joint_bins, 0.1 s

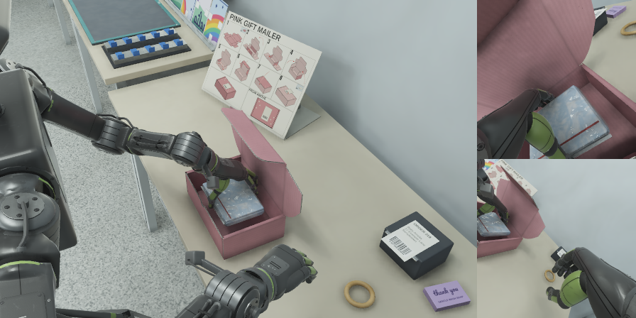R joints 74 97 -87 124 78 -23 7, 425 -344 1006, 28 13 -95, 86 40 31, 29, tips 15 25 124, 21 69 125, 4 69 125, -13 70 121, -28 71 109. L joints 38 12 -56 102 6 -91 57, 486 7 869, 2 0 -100, -100 0 -2, 96, tips 15 19 119, 21 -107 124, 4 -105 124, -12 -104 122, -28 -101 104. Torso joints 456. Base. Camera 149 -746 1733, 32 68 -66, 90 -43 -1

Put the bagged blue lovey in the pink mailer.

128 128 128 128 128 128 128 78 128 128 128 128 128 128 128 128 128 128 128 128 128 128 128 125 128 127 123 125 134 129 251 128 128 128 128 128 128 128 128 128 128 128 128 128 128 128 128 128 128 128
